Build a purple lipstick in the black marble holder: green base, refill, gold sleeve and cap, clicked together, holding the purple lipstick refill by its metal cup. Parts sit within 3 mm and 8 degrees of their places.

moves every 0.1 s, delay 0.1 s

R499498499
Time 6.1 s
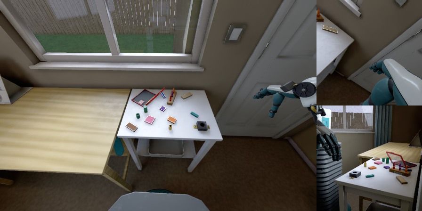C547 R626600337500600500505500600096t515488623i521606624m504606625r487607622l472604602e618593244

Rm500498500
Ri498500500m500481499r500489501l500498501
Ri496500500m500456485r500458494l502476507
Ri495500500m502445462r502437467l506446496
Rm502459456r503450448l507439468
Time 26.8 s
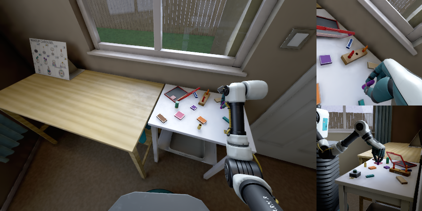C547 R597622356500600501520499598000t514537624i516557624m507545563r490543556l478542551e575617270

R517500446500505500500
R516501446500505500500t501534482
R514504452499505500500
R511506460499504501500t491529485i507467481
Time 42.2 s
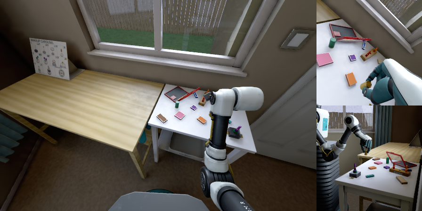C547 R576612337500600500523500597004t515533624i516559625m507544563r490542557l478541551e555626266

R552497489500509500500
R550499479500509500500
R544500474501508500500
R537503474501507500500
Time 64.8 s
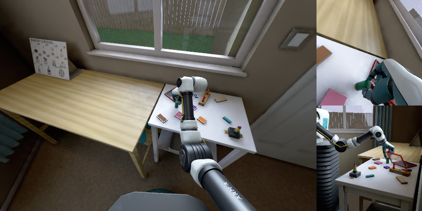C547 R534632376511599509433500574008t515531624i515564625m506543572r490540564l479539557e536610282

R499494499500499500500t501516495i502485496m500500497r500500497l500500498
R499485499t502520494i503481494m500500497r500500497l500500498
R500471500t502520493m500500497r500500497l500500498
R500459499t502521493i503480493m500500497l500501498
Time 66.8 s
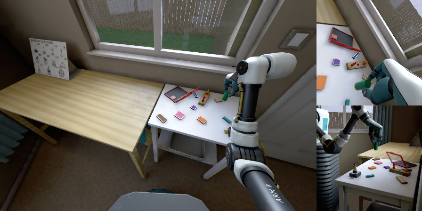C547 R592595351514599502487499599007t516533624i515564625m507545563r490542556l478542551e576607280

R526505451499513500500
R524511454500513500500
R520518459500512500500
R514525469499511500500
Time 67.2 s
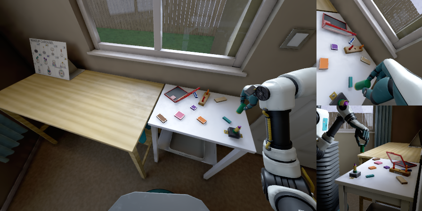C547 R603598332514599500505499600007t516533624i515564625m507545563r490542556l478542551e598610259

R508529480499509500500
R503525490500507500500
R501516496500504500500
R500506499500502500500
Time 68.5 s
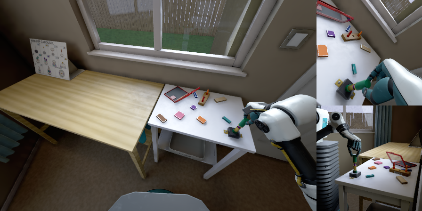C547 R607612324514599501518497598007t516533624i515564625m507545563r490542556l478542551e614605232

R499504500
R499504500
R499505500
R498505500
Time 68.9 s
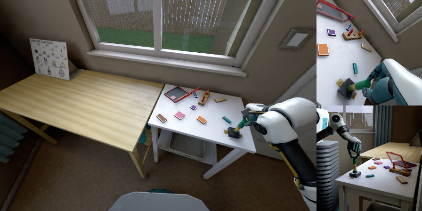C547 R607614324514599501518497598007t516533624i515564625m507545563r490542556l478542551e614606231

R498504499
R499504499
R499504500
R499505500
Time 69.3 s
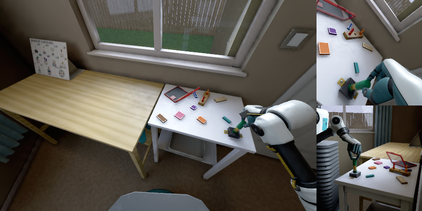C547 R606617324514599501518497598007t516533624i515564625m507545563r490542556l478542551e613607230

R498505500
R499504499
R499504499
R499504499
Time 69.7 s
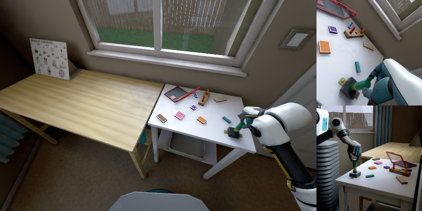C547 R607620324514599501518497598007t516533624i515564625m507545563r490542556l478542551e611609230

R498505500
R498504500
R499504500
R499504499
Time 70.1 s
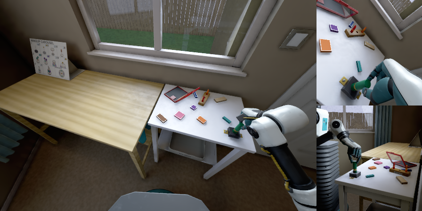C547 R606622324514599501518497598007t516533624i515564625m507545563r490542556l478542551e610611229

R499505499
R499505499
R499506499
R499498500500500500500
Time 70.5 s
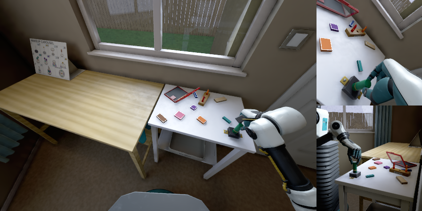C547 R607624325514599501518496598006t516533624i515564625m507545563r490542556l478542551e609612229

R499498500
hold
hold
hold
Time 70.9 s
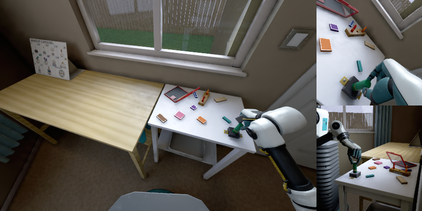C547 R607623324514599501518496598006t516533624i515564625m507545563r490542556l478542551e609611229

hold
Rt502525490i505474489r500501500
R499501499t503534484i507466483
R499504499t504535483i507465482
R499506498t504535483i507464482
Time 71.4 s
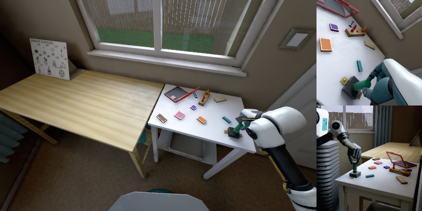C547 R607623324514599501518496598006t515533624i515564625m507545563r490543556l478542551e610611229

R499508498499500500500
R500509498
R500511498
R500513497
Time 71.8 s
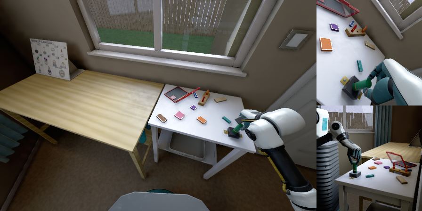C547 R607624325515599502517495598005t514534623i515564625m507545563r490543556l478542551e609612229

R500513497
R500513497
R500499501499500500500
hold
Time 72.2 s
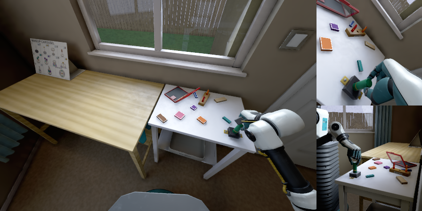C546 R607625325515599503517495598005t513535623i515565625m507545563r490543556l478542551e610612228

R499500500
hold
hold
hold
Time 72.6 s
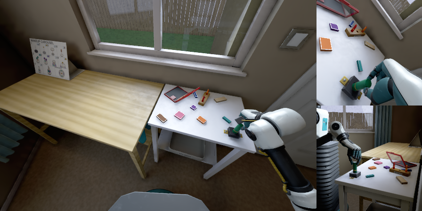C547 R607624324515599502517495598005t513534623i516564625m507545563r490543556l478542551e609612228

R499500500498500501500
R499499500t505527488i505472488
R499498500t501510497i501490497
Rt500499500i501501500
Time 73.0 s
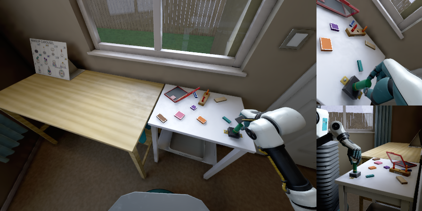C547 R607624324514599501517497598005t513534623i515564625m507545563r490543556l478542551e609612229

Rt500497500i501503500
Rt500496500i501504500
Rt501488500i500509500m500499505r500499502l501498503
Rm500498507r500498506l500499503
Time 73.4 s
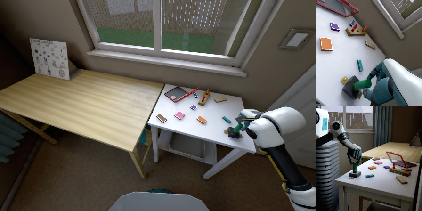C547 R607624324514599501517497598010t513531623i516568625m507545563r490543556l478542551e609612229

Rt501492501i499503500m500498508r500499504l500499504
Rt501498501m500500506l500499502
Rm500501504r500500502l501498504
R499497500i500499500
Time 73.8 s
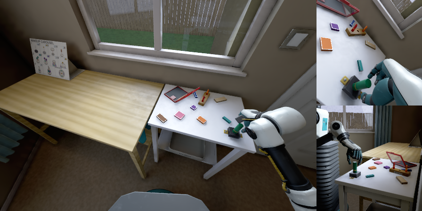C547 R607624324514599501517497598023t514520624i515574625m507543572r490541561l478541555e609612229

R499493500r500500502l501499503
R499488499m500500501r500500502
R499479499r500500502l500500501
R499472499r500500502
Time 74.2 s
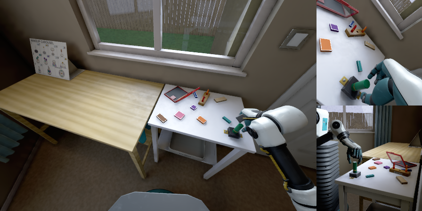C547 R607622324514599501517497598023t515521625i515573625m507543574r490541564l479539559e610610229

R498471500
R498476500r500499501
R498485500r500499501
hold
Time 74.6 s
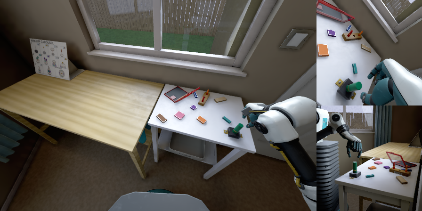C547 R607612324514599501517497598023t515521625i515573625m507543574r490541565l478539559e614605232

hold
hold
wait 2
R498499501
hold
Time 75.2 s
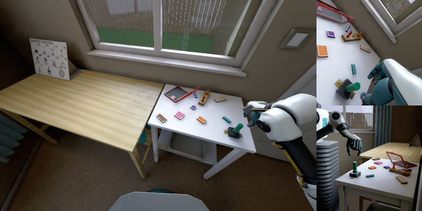C547 R606611324514599501517497598023t515521625i515573625m507543574r490540566l478539559e615604233

hold
hold
hold
hold
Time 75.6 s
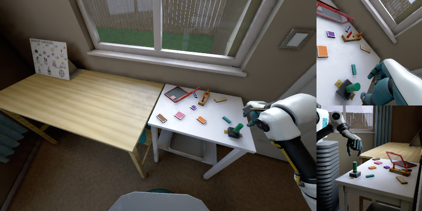C547 R606611325514599501517497598023t515521625i515573625m507543574r490540566l478539559e614605233

hold
hold
hold
hold
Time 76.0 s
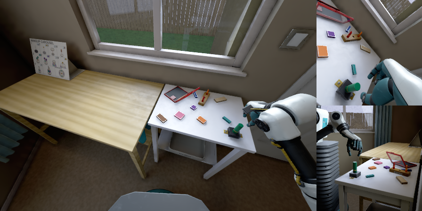C547 R606611325514599501517497598023t515521625i515573625m507543574r490540566l478539559e614605233

done
